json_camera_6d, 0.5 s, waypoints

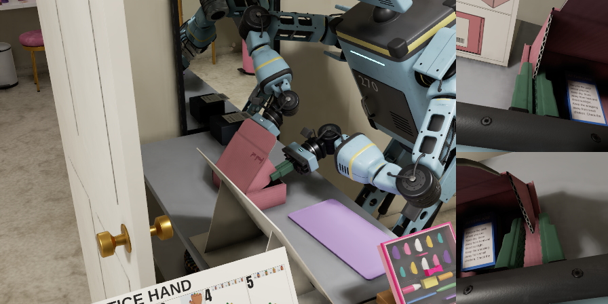R 42 -12 1757, -73 68 -6, -42 -37 82, 17. L 130 67 1599, -83 51 -22, -45 -38 81, 2. Base. Camera 875, -3 -90 -44
{"right": {"position": [0.042, -0.012, 1.757], "rotation": [-0.540, -0.626, -0.562, -0.425, -0.374, 0.825], "gripper": 0.017}, "left": {"position": [0.130, 0.067, 1.599], "rotation": [-0.323, -0.773, -0.545, -0.449, -0.382, 0.808], "gripper": 0.002}, "base": [0.000, 0.000, 0.000]}

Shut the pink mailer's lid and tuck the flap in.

{"right": {"position": [0.077, -0.048, 1.763], "rotation": [-0.544, -0.603, -0.583, -0.442, -0.384, 0.810], "gripper": 0.020}, "left": {"position": [0.130, 0.067, 1.599], "rotation": [-0.321, -0.773, -0.547, -0.448, -0.385, 0.807], "gripper": 0.000}, "base": [0.000, 0.000, 0.000]}
